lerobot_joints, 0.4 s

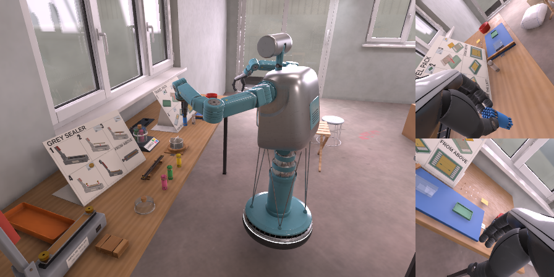R joints 93 75 -75 121 -114 69 -135, 511 -322 163, 0 0 -100, 100 8 0, 40, tips 15 19 124, 21 74 125, 5 74 125. L joints 84 75 -62 101 105 -69 -28, 505 344 176, 0 0 -100, -62 79 0, 18, tips 15 -30 124, 22 -63 125, 4 -64 126. Torso joints 234. Base. Camera -447 1514 741, 51 -75 -43, -83 -56 -1
{"right_j1.pos": 92.5, "right_j2.pos": 74.6, "right_j3.pos": -75.1, "right_j4.pos": 120.8, "right_j5.pos": -113.7, "right_j6.pos": 69.4, "right_j7.pos": -135.2, "right_grip.pos": 41, "right_thumb_x.pos": 14.7, "right_thumb_y.pos": 19.3, "right_thumb_z.pos": 124.5, "right_index_x.pos": 20.7, "right_index_y.pos": 73.7, "right_index_z.pos": 125.3, "right_middle_x.pos": 4.5, "right_middle_y.pos": 74.0, "right_middle_z.pos": 125.2, "left_j1.pos": 84.1, "left_j2.pos": 74.5, "left_j3.pos": -62.3, "left_j4.pos": 100.8, "left_j5.pos": 104.6, "left_j6.pos": -68.8, "left_j7.pos": -28.3, "left_grip.pos": 19, "left_thumb_x.pos": 15.1, "left_thumb_y.pos": -30.3, "left_thumb_z.pos": 123.9, "left_index_x.pos": 21.6, "left_index_y.pos": -63.3, "left_index_z.pos": 124.9, "left_middle_x.pos": 3.6, "left_middle_y.pos": -63.7, "left_middle_z.pos": 125.6, "t1.pos": 234.4, "forward.pos": 0.0, "left.pos": 0.0, "turn_left.pos": 0.0}

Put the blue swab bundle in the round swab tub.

{"right_j1.pos": 92.5, "right_j2.pos": 74.6, "right_j3.pos": -75.1, "right_j4.pos": 120.8, "right_j5.pos": -113.8, "right_j6.pos": 69.4, "right_j7.pos": -135.2, "right_grip.pos": 42, "right_thumb_x.pos": 14.9, "right_thumb_y.pos": 19.5, "right_thumb_z.pos": 124.4, "right_index_x.pos": 20.7, "right_index_y.pos": 73.8, "right_index_z.pos": 125.3, "right_middle_x.pos": 4.6, "right_middle_y.pos": 73.8, "right_middle_z.pos": 125.2, "left_j1.pos": 80.6, "left_j2.pos": 81.4, "left_j3.pos": -59.5, "left_j4.pos": 90.2, "left_j5.pos": 114.5, "left_j6.pos": -75.7, "left_j7.pos": -49.6, "left_grip.pos": 3, "left_thumb_x.pos": 15.1, "left_thumb_y.pos": -38.3, "left_thumb_z.pos": 121.9, "left_index_x.pos": 21.1, "left_index_y.pos": -58.4, "left_index_z.pos": 124.1, "left_middle_x.pos": 3.9, "left_middle_y.pos": -59.8, "left_middle_z.pos": 124.4, "t1.pos": 234.4, "forward.pos": 0.0, "left.pos": 0.0, "turn_left.pos": 0.0}
